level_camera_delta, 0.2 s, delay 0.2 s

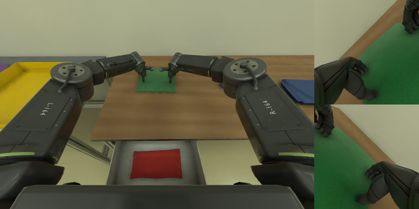R 88 455 584, 0 100 0, 2 0 100, 53, tips 13 7 105, 18 72 106, 3 72 105, -10 72 102, -22 72 93. L -90 454 592, 0 100 0, -2 0 -100, 53, tips 13 -7 104, 18 -72 105, 3 -73 105, -11 -72 102, -23 -74 92. Base. Head 0 52. Camera 1269, 0 79 62, 100 0 0

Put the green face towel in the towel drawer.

R500503500500500500491t500505500i500496500m500495500r500495500l499499499 L500503500500500500489t500494500i500506500m501505500r500505500l500504500 E500500
